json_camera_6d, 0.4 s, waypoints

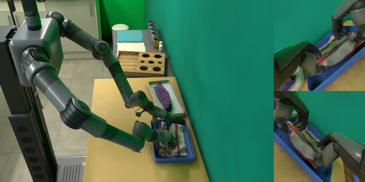R 145 280 1339, 18 73 66, 94 -32 10, 40, tips 17 18 123, 26 75 124, 6 75 124, -15 75 121. L 142 202 1450, 18 83 53, -97 7 22, 40, tips 17 -19 123, 26 -75 125, 6 -75 125, -15 -75 121. Base. Camera 1077, 1 -80 -60
{"right": {"position": [0.145, 0.280, 1.339], "rotation": [-0.283, -0.606, 0.744, 0.943, -0.318, 0.100], "gripper": 0.040, "thumb": [0.017, 0.018, 0.123], "index": [0.026, 0.075, 0.124], "middle": [0.006, 0.075, 0.124], "ring": [-0.015, 0.075, 0.121]}, "left": {"position": [0.142, 0.202, 1.450], "rotation": [-0.146, 0.553, -0.820, -0.973, 0.069, 0.220], "gripper": 0.040, "thumb": [0.017, -0.019, 0.123], "index": [0.026, -0.075, 0.125], "middle": [0.006, -0.075, 0.125], "ring": [-0.015, -0.075, 0.121]}, "base": [0.000, 0.000, 0.000]}

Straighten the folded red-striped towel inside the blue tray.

{"right": {"position": [0.146, 0.292, 1.346], "rotation": [-0.281, -0.606, 0.744, 0.944, -0.316, 0.099], "gripper": 0.040, "thumb": [0.017, 0.018, 0.123], "index": [0.026, 0.075, 0.124], "middle": [0.006, 0.075, 0.124], "ring": [-0.015, 0.075, 0.121]}, "left": {"position": [0.143, 0.215, 1.460], "rotation": [-0.146, 0.551, -0.821, -0.974, 0.064, 0.216], "gripper": 0.039, "thumb": [0.017, -0.019, 0.123], "index": [0.026, -0.075, 0.125], "middle": [0.006, -0.075, 0.125], "ring": [-0.015, -0.075, 0.121]}, "base": [0.000, 0.000, 0.000]}
